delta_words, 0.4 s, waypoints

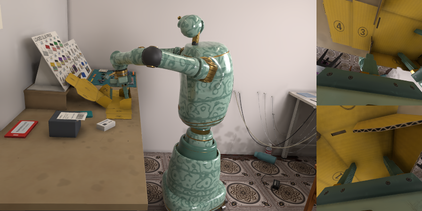R -195 511 1501, 4 95 -29, 99 0 15, 80. L -138 448 1381, 24 97 3, -15 0 99, 0. Base. Camera 528, 3 33 94, 100 -9 0

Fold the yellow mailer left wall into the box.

R right 1 down 13 tipright 1 open 1 L left 62 up 27 near 10 tipnear 2 tipleft 12 B500500500
